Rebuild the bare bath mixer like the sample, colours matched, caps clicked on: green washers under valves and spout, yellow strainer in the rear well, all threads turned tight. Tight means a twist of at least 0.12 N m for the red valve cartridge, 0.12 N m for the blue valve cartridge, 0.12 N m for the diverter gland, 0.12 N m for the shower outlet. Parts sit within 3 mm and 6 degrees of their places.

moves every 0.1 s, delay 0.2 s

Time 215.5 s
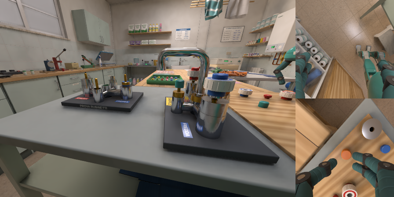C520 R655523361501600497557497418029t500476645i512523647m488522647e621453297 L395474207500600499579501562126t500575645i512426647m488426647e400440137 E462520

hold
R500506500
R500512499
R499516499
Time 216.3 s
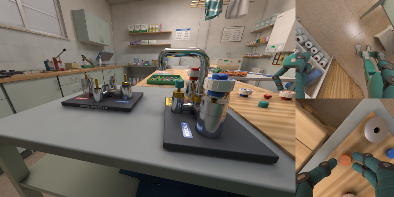C520 R656530361502600497557497418029t500476645i512523647m488522647e620455298 L395474207500600499579501562126t500575645i512426647m488426647e400440137 E462520

hold
hold
R500500500t500504500i500495500m500495500
hold
Rt500504500i500495500m500495500
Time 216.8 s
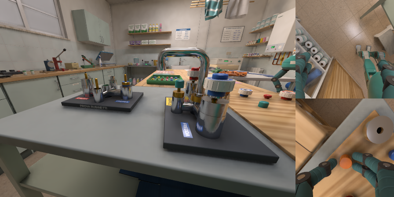C520 R656532361502600498557497418029t500477645i512522647m488522647e620455298 L395474207500600499579501562126t500575645i512426647m488426647e400440137 E462520

Rt500504500i500495500m500495500
Rt500504500i500495500m500495500
Rt500499500i500495500m500500499
Rt500502499i500498499m500497499
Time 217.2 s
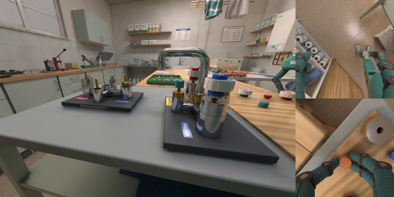C520 R656532361502600498557497418019t500481645i512516647m488517647e620455298 L395474207500600499579501562126t500575645i512426647m488426647e400440137 E462520

Rt500509497i500495498m500493498
Rt500515495i500492497m500489497
Rt500514495i500492497
R500497500t500513495i500490496m500489496
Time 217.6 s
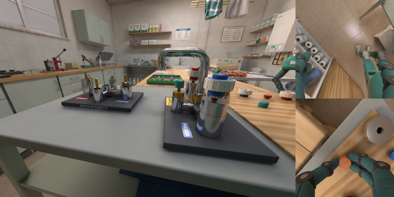C520 R656532361502600498557497418017t500482645i512515647m488516647e620455298 L395474207500600499579501562126t500575645i512426647m488426647e400440137 E462520

R500490500t500513495m500488496
R493484500
R481479499
R465479499t500514494m500488495e510492480
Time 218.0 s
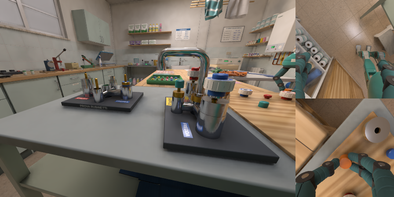C520 R655529361502600498557497418015t500483645i512514646m488516647e620455298 L395474207500600499579501562126t500575645i512426647m488426647e400440137 E462520

R448484499m500487495e509494480
R438490500t500515494i500490496e506495486
R435493500e502495494
R434494500e499496501
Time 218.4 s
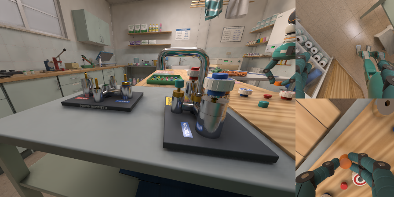C520 R637521361502600498557497418015t500483645i512514646m488516647e624451290 L395474207500600499579501562126t500575645i512426647m488426647e400439137 E462520

R434494499e497499505
R434494499e495499510
R434494499e492498516
R435494499e489496520
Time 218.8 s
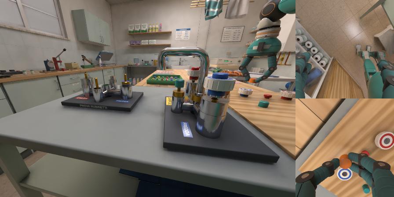C520 R609518361503600498557497418015t500483645i512514646m488516647e624449289 L395474207500600499579501562126t500575645i512426647m488426647e400439137 E462520

R435494499e485495524
R435495499499501501500e482496527
R434495499
R434494500
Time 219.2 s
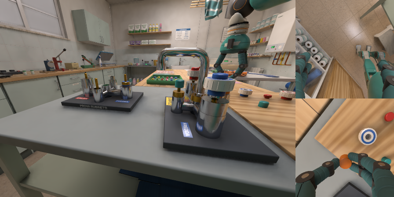C520 R580516360503600497557496418015t500483645i512514646m488516647e619448297 L395474207500600499579501562126t500575645i512426647m488426647e400439137 E462520

R435494499
R435494499
R435494499
R435494499e458493529
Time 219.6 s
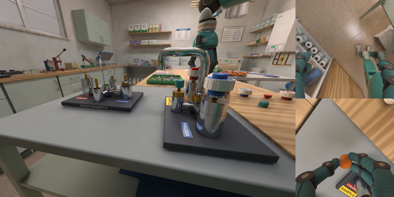C520 R551513360503600497556496418015t500483645i512514646m488516647e608446311 L395474207500600499579501562126t500575645i512426647m488426647e400440137 E462520

R435494499e453491527
R435493499
R435494499
R435495499
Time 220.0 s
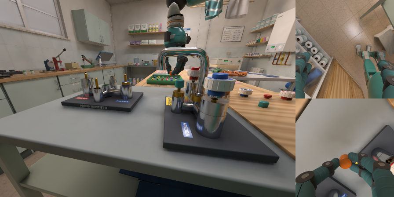C520 R523510359503600497556496417015t500483645i512514646m488516647e589443324 L395474207500600499579501562126t500575645i512426647m488426647e400440137 E462520

R436494499
R436494499
R435494499500501501500e439499504
R438496499e439499499
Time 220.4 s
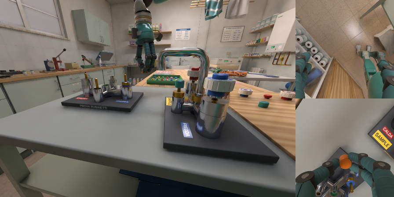C520 R494508359503600497556496417015t500483645i512514646m488516647e565442332 L395474207500600499579501562126t500575645i512426647m488426647e400440137 E462520

R443499499e444505496
R453504499e453508494
R464507499
R478505500
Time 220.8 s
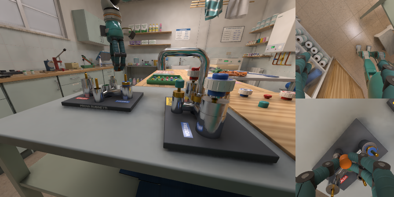C520 R468507358502600497556496417015t500483645i512514646m488516647e539443332 L395474207500600499579501562126t500575645i512426647m488426647e400440137 E462520

R491503500
hold
hold
hold
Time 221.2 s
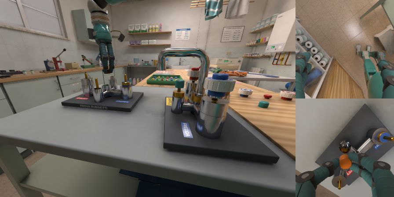C520 R460509358502600497556496417015t500483645i512514646m488516647e527445330 L395474207500600499579501562126t500575645i512426647m488426647e400440137 E462520

R507502504499500502500
R513505507498500504500
R512506507498500504500
R507505503
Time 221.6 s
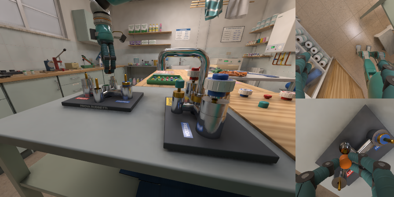C520 R462509359500600496556497417015t500483645i512514646m488516647e529445331 L395474207500600499579501562126t500575645i512426647m488426647e400440137 E462520

R502504501
R500505500
R500507500
R501508500
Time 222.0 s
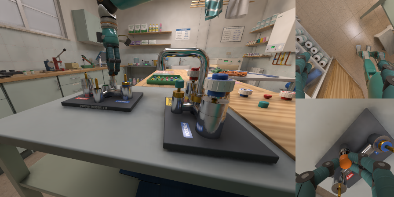C520 R464511361497600495556497417015t500483645i512514646m488516647e534447333 L395474207500600499579501562126t500575645i512426647m488426647e400440137 E462520

R500507500
R500504500
R500502500
hold
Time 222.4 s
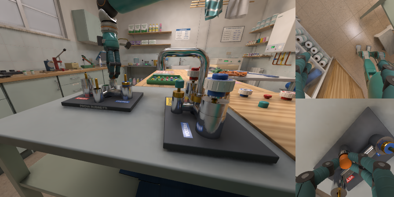C520 R464514360498600495556497417015t500483645i512514646m488516647e534448333 L395474207500600499579501562126t500575645i512426647m488426647e400440137 E462520

hold
Rt500507498i500495499m500493498
Rt500501500i500500501m500499500
Rt500499500i500501500m500502500
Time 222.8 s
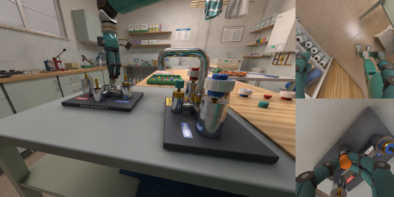C520 R464515360498600495556497417015t500483645i512514646m488516647e534448333 L395474207500600499579501562126t500575645i512426647m488426647e400440137 E462520

Rt500498500i500502500m500503500
Rt500497499i500504499m500504499
Rt500495500i500506500m500505500
Rt500496500m500504500
Rt500498500m500502500
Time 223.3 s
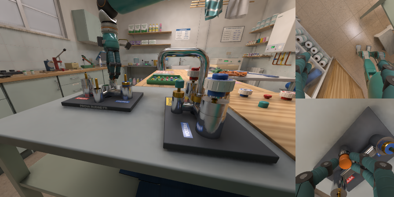C520 R464515360498600495556497417021t500480645i512517646m488519647e534448333 L395474207500600499579501562126t500575645i512426647m488426647e400440137 E462520

R500497500i500502500
R500491500
R500488499501500499500
R501490498502500496500
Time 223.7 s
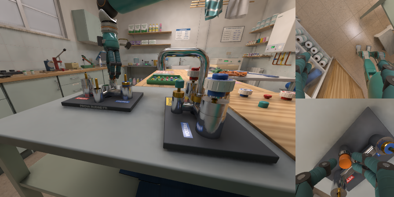C520 R464514360498600495556497417029t500476645i512522647m488522647e534448333 L395474207500600499579501562126t500575645i512426647m488426647e400440137 E462520

R503494494502500496500
R505497490501500498500
R507499489
R507501491
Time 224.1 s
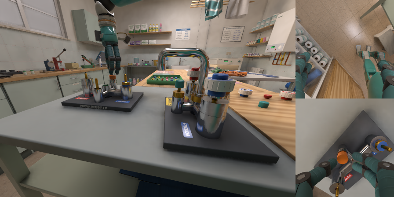C520 R465510359502600497556497417029t500476645i512522647m488522647e533445332 L395474207500600499579501562126t500575645i512426647m488426647e400440137 E462520

R504501494
hold
hold
hold
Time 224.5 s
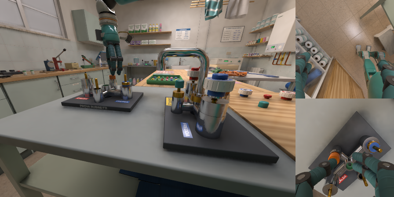C520 R468510355502600497556497417029t500476645i512522647m488522647e537444332 L395474207500600499579501562126t500575645i512426647m488426647e400440137 E462520

hold
R500503500
R500507500
R500509500
R500510499
R501513499t500499501
